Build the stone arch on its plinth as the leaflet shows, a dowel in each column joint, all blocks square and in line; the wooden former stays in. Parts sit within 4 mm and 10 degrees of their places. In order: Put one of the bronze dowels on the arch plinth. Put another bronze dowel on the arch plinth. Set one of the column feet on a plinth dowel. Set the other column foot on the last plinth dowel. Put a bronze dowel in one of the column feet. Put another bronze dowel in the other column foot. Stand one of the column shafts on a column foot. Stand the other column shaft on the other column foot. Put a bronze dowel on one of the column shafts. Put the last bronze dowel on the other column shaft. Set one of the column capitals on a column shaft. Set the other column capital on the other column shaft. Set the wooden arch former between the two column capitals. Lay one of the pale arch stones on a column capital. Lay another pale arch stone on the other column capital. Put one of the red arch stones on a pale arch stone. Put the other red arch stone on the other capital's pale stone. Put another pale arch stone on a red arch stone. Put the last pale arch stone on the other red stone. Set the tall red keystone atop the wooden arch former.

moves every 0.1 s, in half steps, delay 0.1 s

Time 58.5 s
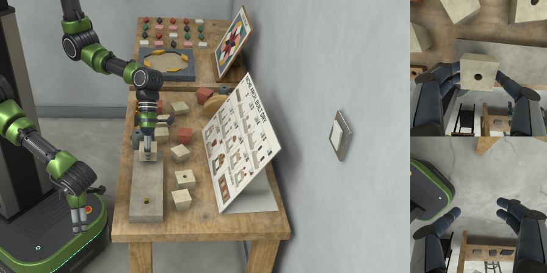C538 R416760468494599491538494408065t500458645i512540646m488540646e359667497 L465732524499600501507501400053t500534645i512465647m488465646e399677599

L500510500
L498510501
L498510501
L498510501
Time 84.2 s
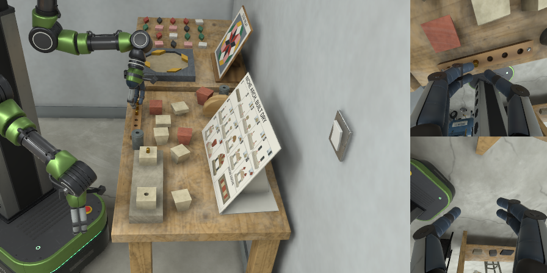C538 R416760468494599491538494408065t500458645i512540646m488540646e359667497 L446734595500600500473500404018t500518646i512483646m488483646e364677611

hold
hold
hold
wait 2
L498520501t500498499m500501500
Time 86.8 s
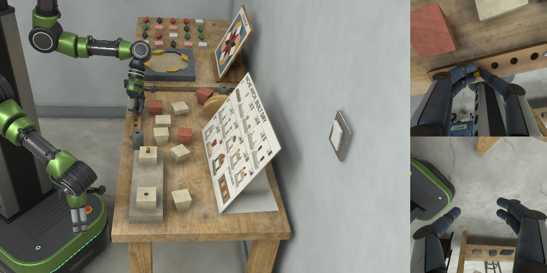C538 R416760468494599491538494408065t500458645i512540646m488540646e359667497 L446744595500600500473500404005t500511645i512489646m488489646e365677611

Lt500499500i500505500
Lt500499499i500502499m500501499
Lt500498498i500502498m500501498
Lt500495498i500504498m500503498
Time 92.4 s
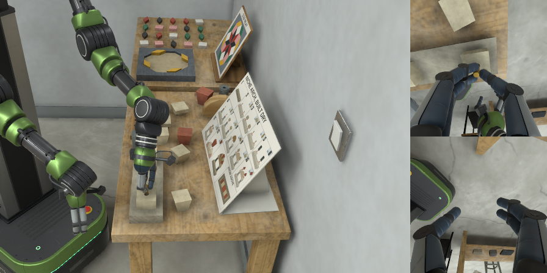C538 R416760468494599491538494408065t500458645i512540646m488540646e359667498 L468727475500600500481500402001t500509645i512492647m488491646e421655561

L500510503
L498512504
L497512502
L498512501
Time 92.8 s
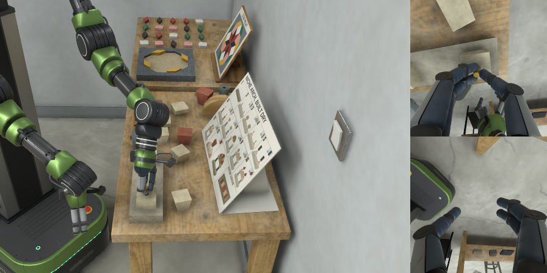C538 R416760468494599491538494408065t500458645i512540646m488540646e359667498 L469729475500600500481500402001t500509645i512492647m488491646e421655561

L498512501
hold
hold
hold
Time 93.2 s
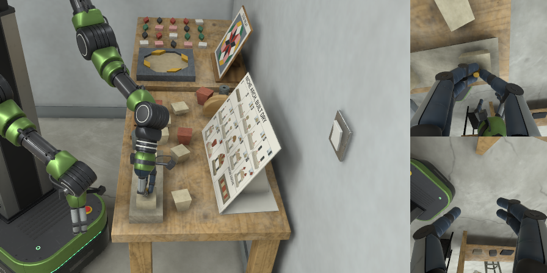C538 R416760468494599491538494408065t500458645i512540646m488540646e359667498 L469731475500600500481500402001t500509645i512492647m488491646e421654560

hold
L498500504i500503499
Lt500499500i500501499m500500499
Lt500504500i500496499m500496500
L498498501t500507501i500493500m500493501
Lt500508500i500492500m500493501
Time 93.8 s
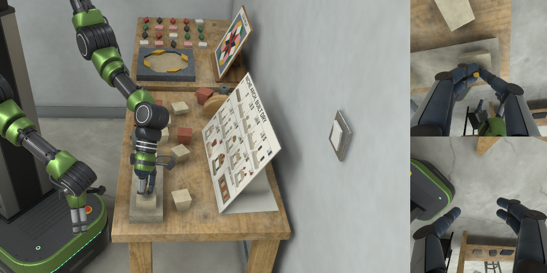C538 R416760468494599491538494408065t500458645i512540646m488540646e359667498 L468731475500600500481500402004t500511645i512490646m488490646e421654561

Lt500505500m500494500
Li500497500m500498500
hold
hold
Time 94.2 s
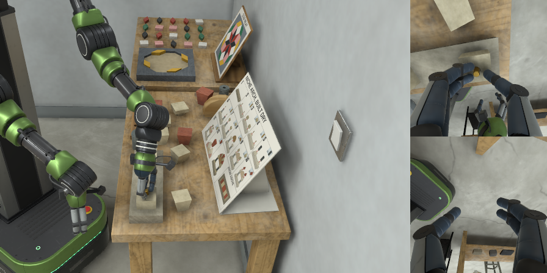C538 R416760468494599491538494408065t500458645i512540646m488540646e359667498 L468731475500600500481500402016t500517645i512484647m488484647e421654560

hold
L500480503
L498462507501500502500t500505500i500496500m500495500
L493450533501500504500t500513500i500487500m500487500
L486450567499500508500t500519500i500482500m500481500
L479460609500500510500t500515500
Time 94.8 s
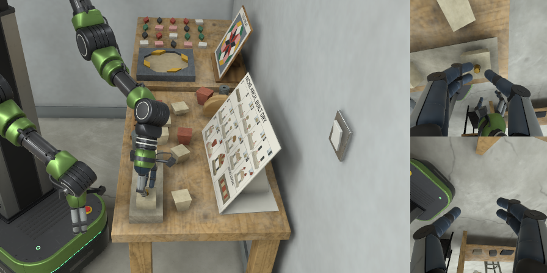C538 R416760468494599492538494408065t500458645i512540646m488540646e359667498 L468726477499600500481500402030t500524645i512477647m488477647e420658564

L472470639501498512500
L467480661502496509500
L464486671501494507500
L462490678501492504500
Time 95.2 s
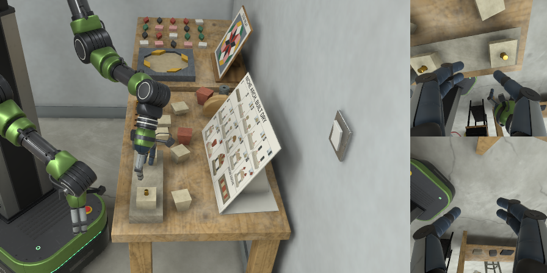C538 R416760468494599492538494408065t500458645i512540646m488540646e359667498 L464721497494600500482499402054t500536645i512465647m488465647e411670582

L462494678501490502500
L460496679502488499500
L459500677502486496500
L458506673504482492500
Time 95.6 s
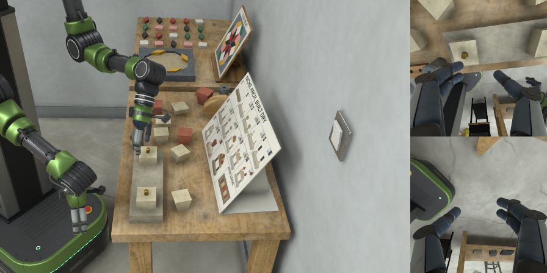C538 R416760468494599491538494408065t500458645i512540646m488540646e359667498 L460721520494600499487498401054t500536645i512465647m488465647e401676596

L459516662503482490500
L468528627503484490500
L477536584502490493500
L487530546
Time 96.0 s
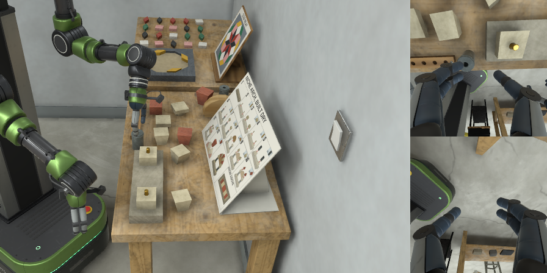C538 R416760468494599491538494408065t500458645i512540646m488540646e359667497 L454722545498600499496499400054t500536645i512465647m488465647e385679611

hold
L498508507502498499500
hold
hold
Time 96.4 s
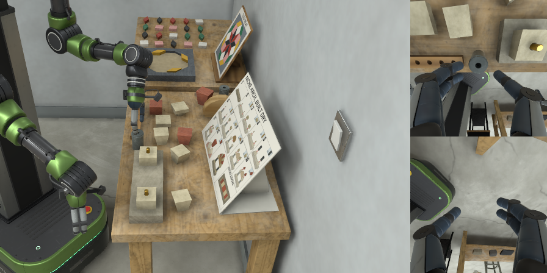C538 R416760468494599491538494408065t500458645i512540646m488540646e359667497 L453726551500600500498500400054t500536645i512465647m488465647e380679614

hold
hold
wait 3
L498518501t500496500i500503500m500504500
L500536500m500503500
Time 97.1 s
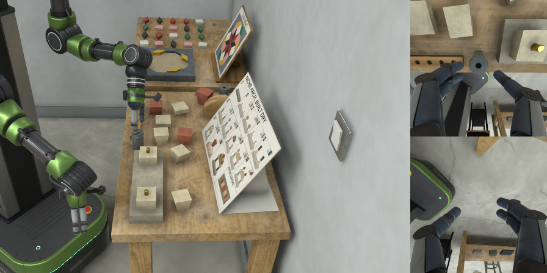C538 R416760468494599491538494408065t500458645i512540646m488540646e359667497 L453726551500600500499500400054t500536645i512465647m488465647e380679614

L500550500t500497500i500503500m500503500
L500552500t500496499i500504499m500504499
L500548500t500499500i500501500m500501500
L498542501
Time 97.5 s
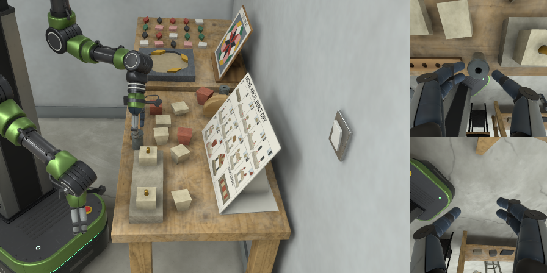C538 R416760468494599491538494408065t500458645i512540646m488540646e359667497 L453734550500600500499500400046t500532645i512469646m488469646e380679614

L498530501
Lt500501500
hold
Lt500496500i500504500m500504500
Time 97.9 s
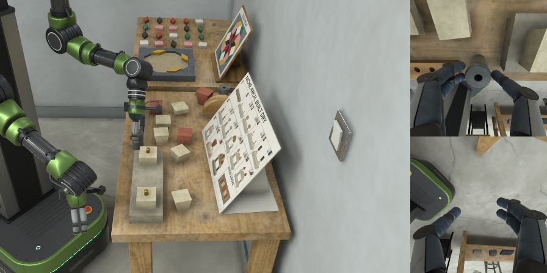C538 R416760468494599491538494408065t500458645i512540646m488540646e359667497 L453738550500600500499500400047t500532645i512468647m488468647e380679614

Li500505500m500505500
Li500505500m500505500
Lt500495500i500505500m500505500
Li500505500m500505500
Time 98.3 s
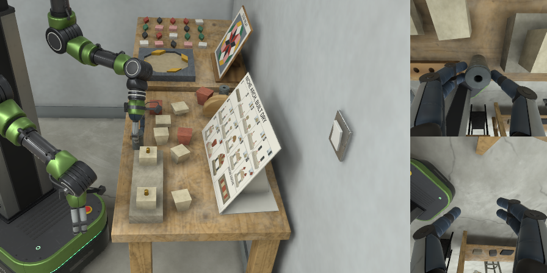C538 R416760468494599491538494408065t500458645i512540646m488540646e359667497 L453738550500600500499500400039t500529645i512473647m488473647e380679614

Lt500501500i500505500m500505500
Lt500498499i500502499m500502499
Lt500491497i500506498m500506498
Lt500484495i500509497m500509497
Lt500484495i500510497m500511497
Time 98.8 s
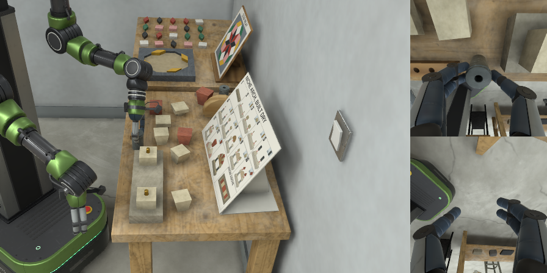C538 R416760468494599491538494408065t500458645i512540646m488540646e359667497 L453739551500600500499500400034t500527645i512475646m488475646e380679614

Li500511497
Lt500486496
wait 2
L498476501
L500452497
L512412483507492502500
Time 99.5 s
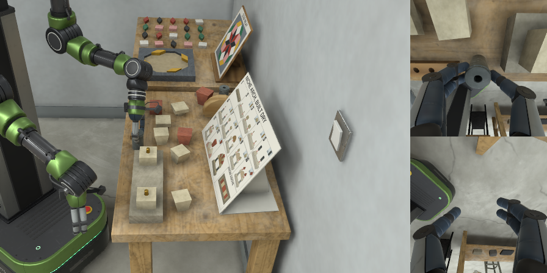C538 R416760468494599491538494408065t500458645i512540646m488540646e359667497 L453737551500600500499500400034t500526644i512475646m488475646e380679614

L526380462511486504500
L544362430511482504500
L552366401504482502500
L553396380496490498500
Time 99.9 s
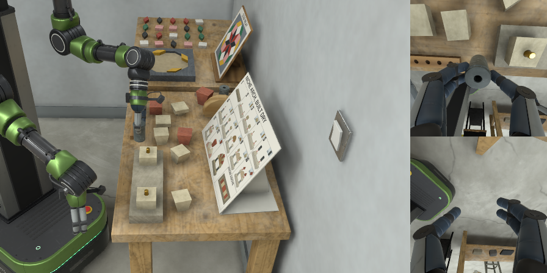C538 R416760468494599491538494408065t500458645i512540646m488540646e359667497 L457721544498600505505505400034t500526644i512475646m488475646e390679607

L546434374491496495500
L531480404
L515512442
L506524475496502498500
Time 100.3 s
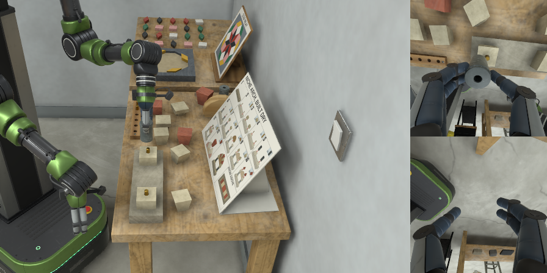C538 R416760468494599491538494408065t500458645i512540646m488540646e359667497 L464711528500600502508502400034t500526644i512475646m488475646e399677599

hold
hold
hold
hold
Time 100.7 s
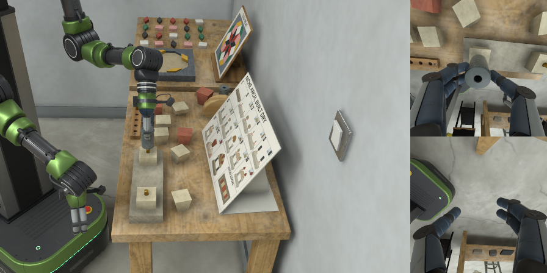C538 R416760468494599491538494408065t500458645i512540646m488540646e359667498 L465714525500600500507500400034t500526644i512475646m488475646e399677598

hold
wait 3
L498498501
L497500500
L499504498503498500500
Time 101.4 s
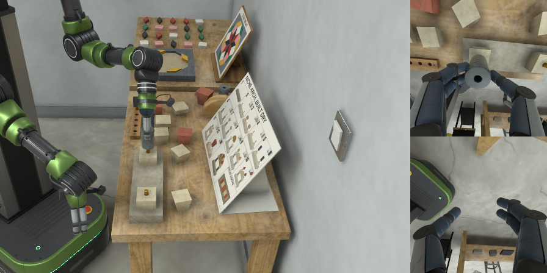C538 R416760468494599491538494408065t500458645i512540646m488540646e359667498 L465714525500600500507500400034t500526644i512475646m488475646e399677598

L498506497
L500506497
L499508498
L498510501
